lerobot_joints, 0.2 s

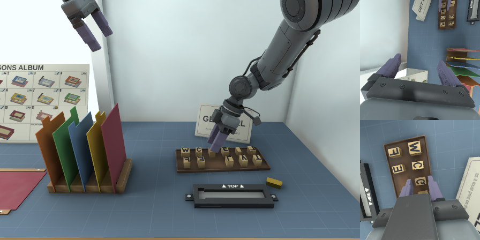R joints -21 19 9 71 -54 -33 -40, 216 -316 46, 8 37 -93, 98 -22 0, 42. L joints 71 34 -99 117 -49 -24 -136, 372 2 372, 13 -45 -89, -88 36 -31, 94. Torso joints 738. Base. Camera -403 -20 442, 87 -25 -41, -28 -96 0
{"right_j1.pos": -20.5, "right_j2.pos": 19.2, "right_j3.pos": 9.0, "right_j4.pos": 71.4, "right_j5.pos": -53.7, "right_j6.pos": -32.7, "right_j7.pos": -40.0, "right_grip.pos": 44, "left_j1.pos": 71.2, "left_j2.pos": 34.3, "left_j3.pos": -99.3, "left_j4.pos": 117.5, "left_j5.pos": -49.0, "left_j6.pos": -24.2, "left_j7.pos": -136.0, "left_grip.pos": 100, "t1.pos": 737.9, "forward.pos": 0.0, "left.pos": 0.0, "turn_left.pos": 0.0}

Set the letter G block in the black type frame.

{"right_j1.pos": -19.5, "right_j2.pos": 18.8, "right_j3.pos": 7.9, "right_j4.pos": 68.9, "right_j5.pos": -51.9, "right_j6.pos": -31.9, "right_j7.pos": -41.6, "right_grip.pos": 37, "left_j1.pos": 71.2, "left_j2.pos": 34.3, "left_j3.pos": -99.3, "left_j4.pos": 117.5, "left_j5.pos": -49.0, "left_j6.pos": -24.2, "left_j7.pos": -136.0, "left_grip.pos": 100, "t1.pos": 738.0, "forward.pos": -0.1, "left.pos": 0.0, "turn_left.pos": 0.0}
